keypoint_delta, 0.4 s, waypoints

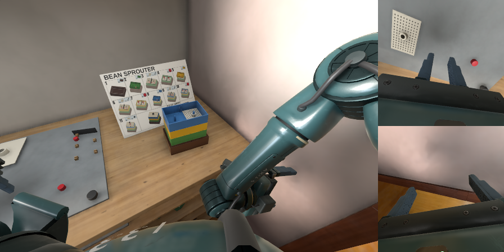R 249 396 184, 91 33 25, 24 -91 33, 110. L -519 400 174, -3 100 2, 81 2 59, 30. Base. Camera 489, 0 67 74, 100 0 0

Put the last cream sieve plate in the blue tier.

R500500500 L422527461511500491505501501 B500500500
